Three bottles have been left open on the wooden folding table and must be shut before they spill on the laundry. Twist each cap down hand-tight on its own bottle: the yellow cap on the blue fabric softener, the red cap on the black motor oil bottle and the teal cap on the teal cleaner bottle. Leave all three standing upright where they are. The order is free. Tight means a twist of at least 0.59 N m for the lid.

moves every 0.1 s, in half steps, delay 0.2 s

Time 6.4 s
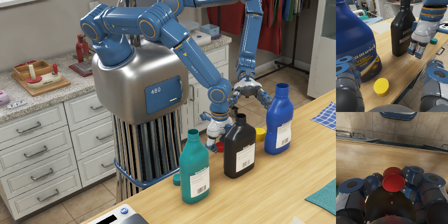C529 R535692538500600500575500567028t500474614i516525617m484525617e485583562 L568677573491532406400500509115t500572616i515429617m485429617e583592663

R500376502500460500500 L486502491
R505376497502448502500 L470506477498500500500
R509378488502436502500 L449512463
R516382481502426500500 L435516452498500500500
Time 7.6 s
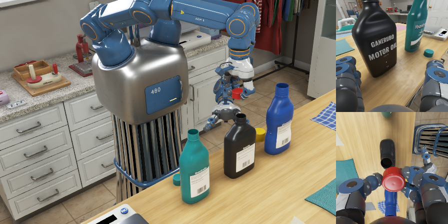C529 R550637521500600500443500582028t500474614i516525617m484525617e484580562 L544687546490519402400500510115t500572616i515429617m485429617e576616640

R500500500
hold
L500500500
L508500489498500500500
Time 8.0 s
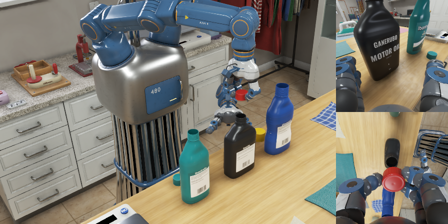C529 R550637520500600500439500579028t500474615i516525617m484525617e486583563 L545687545490517402400500510115t500572616i515429617m485429617e576617639

R500500500 L517500475496500499500
R498502500 L529502461494500501500
R498504500 L535504452492500500500t500499500i500502500m500502500
R500504500 L531504447494506501500t500495500i500505500m500505500
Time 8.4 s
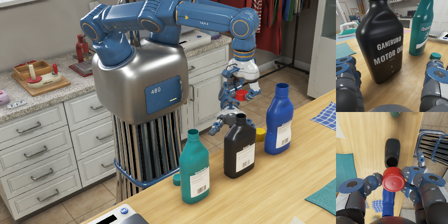C529 R551638520500600500439500579028t500474615i516525617m484525617e486583563 L549687540490514401400500510115t500572616i515429617m485429617e575619637

R500506500m503487494 L524504446496514501500i500505500m500505500
R500506502 L517500450496520499500t500495500i500504500m500504500
R498506502 L505500458498522500500t500496500i500504500m500504500
R498506500 L500500471500518500500t500495500i500504500m500504500
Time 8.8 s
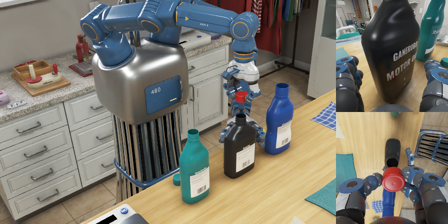C529 R551639520500600500439500580028t500474615i516525617m484525617e486583563 L555688528480509402402500520110t500567616i515435618m485435618e570623630

R498510500 L497500483500512500500t500496500i500504500m500504500
R500510500 Lt500496500i500504500m500504500
R500510500 L500498500t500496500i500504500m500504500
R498512500 Lt500496500i500504500m500504500
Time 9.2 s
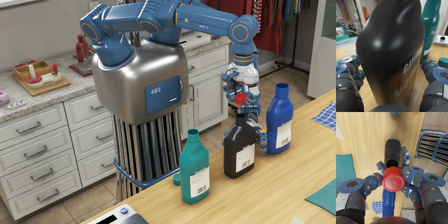C529 R550641520500600500439500580028t500474615i516525617m484525617e486584562 L554688524471509405404500529100t500562616i515440618m485440618e566624625

R498512500 Lt500496500i500504500m500504500
R498512500 Lt500496500i500504500m500504500
R498510500 Lt500496500i500504500m500504500
R498508500 Lt500496500i500504500m500504500
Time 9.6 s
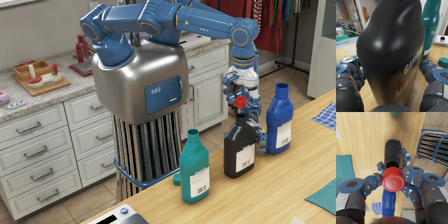C529 R550644520500600500439500580028t500474615i516525617m484525617e486585562 L554688524471509405404500529091t500557616i515444618m485444618e566624625

R498506500 Lt500496500i500504500m500504500
R500506500 Lt500496500i500504500m500504500
R500506500i496487494m504486494 Lt500496500i500504500m500504500
R500504502 Lt500501500i500504500m500504500
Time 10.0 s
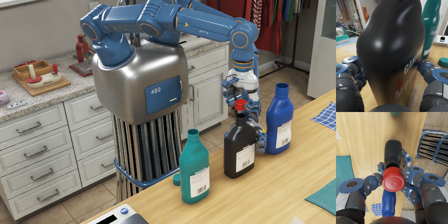C529 R550646519500600500439500580028t500474615i516525617m484525617e486586562 L554688524471509405404500529083t500554616i515448618m485448618e566624625

R498504502 Li500504500m500504500
R498502500 Li500504500m500504500
Li500504500m500504500
Li500505500m500505500
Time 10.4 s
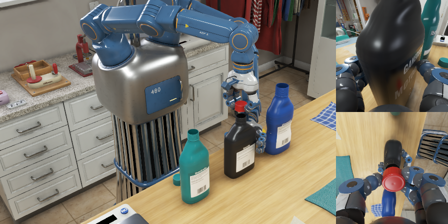C529 R550647519500600500439500580028t500474615i516525617m485525617e486586561 L554688524471509405404500529080t500554616i515452618m485452618e566624625

Li500505500m500505500
Li500505500m500505500
Li500505500m500505500
Li500505500m500505500
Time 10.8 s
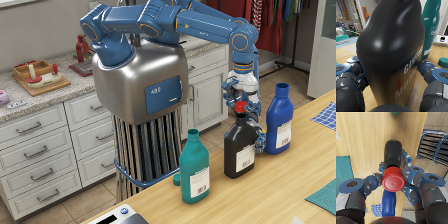C529 R550647519500600500439500580028t500474615i516525617m485525617e486586561 L555688524471509405404500529075t500554616i515457618m485457618e566624625

Li500505500m500505500
Li500505500m500505500
Li500505500m500501500
Lt500495500i500504499m500504499
Lt500486500i500509498m500510498
R498498502 Lt500479498i500514495m500515495
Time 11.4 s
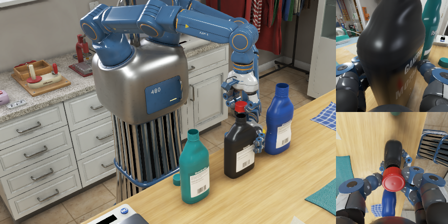C529 R550647519500600500439500580028t500474615i516525617m485525617e486586561 L555688524471509405404500529070t500555616i515462618m485462618e566624625

Lt500480498i500515496m500515496
Lt500479497i500516495m500516495
Lt500480497i500516496m500516496
R500504502 Li500515496m500515496
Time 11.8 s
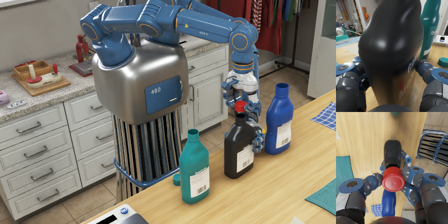C529 R550647519500600500439500580028t500474615i516525617m485525617e485586561 L554688524471509405404500529062t500550616i515465617m485465617e566624625

R500514502
R498522502
R498522500
R498518500
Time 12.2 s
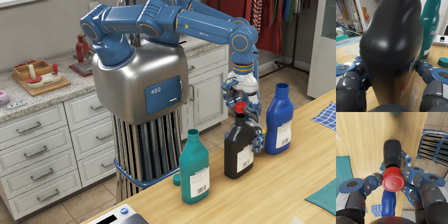C529 R550650520500600500439500580028t500474615i516525617m485525617e485587561 L554688524471509405404500529062t500550616i515466617m485466617e566624625

R500516502
R500512502
R502506502
hold
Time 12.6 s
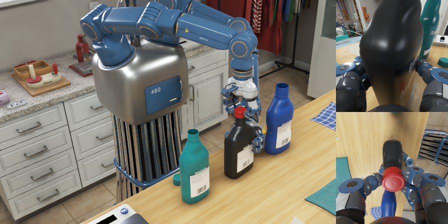C529 R550653519500600500439500580028t500474615i516525617m485525617e485588561 L555688524471509405404500529062t500550616i515466617m485466617e566624625

R497500504
R495500503
R496500499
R499502496i495487494m504486493
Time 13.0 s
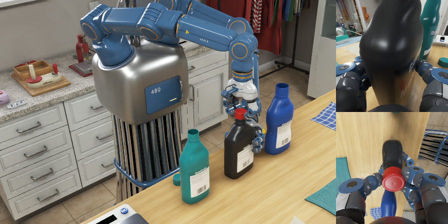C529 R550654520500600500439500580028t500474615i516525617m485525617e485588560 L554688524471509405404500529062t500550616i515466617m485466617e566624625

R503502496
hold
R500500502
R497500504
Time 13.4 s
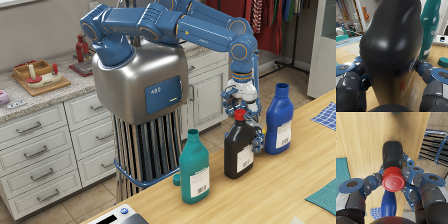C529 R550654519500600500439500580028t500474615i516525617m485525617e486590561 L555688524471509405404500529062t500550616i515466617m485466617e566624625

hold
hold
hold
R500508502
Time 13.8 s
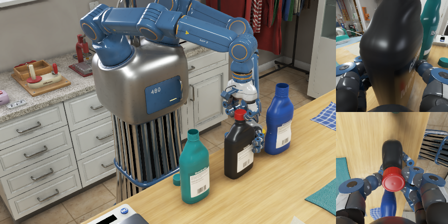C529 R550654519500600500439500580028t500474615i516525617m485525617e485589560 L555688524471509405404500529062t500550616i515466617m485466617e566624625

R500516502
R500516500
R500510502500504500500
R500508502500522500500
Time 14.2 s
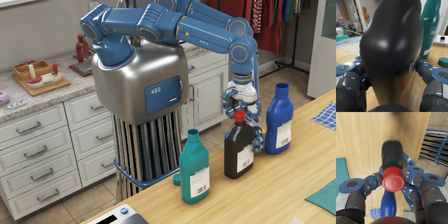C529 R550657519500600500439500580028t500474615i516525616m485525617e485590560 L554688524471509405404500529062t500550616i515466617m485466617e566624625

R498508502500544500500
R498508502500568500500
R498508502500586500500
R496508501500596500500
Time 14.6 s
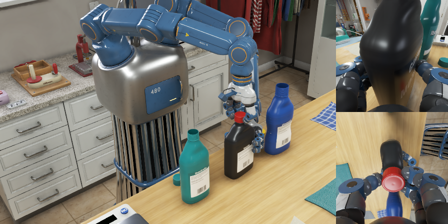C529 R550657519500600500460500592028t500474615i516524616m485525617e485589560 L554688524471509405404500529062t500550616i515466617m485466617e566624625

R496508501500602500500
R495508503500606502500
R495508503500606502500
R495508503500606500500
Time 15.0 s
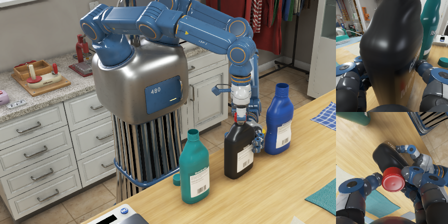C529 R549657519501600500532500595028t500474615i516524616m485525617e486587561 L554688524471509405404500529062t500550616i515466617m485466617e566624625

R495508503500606500500
R495508505502606500500
R497508505502606500500
R497508505502606502500
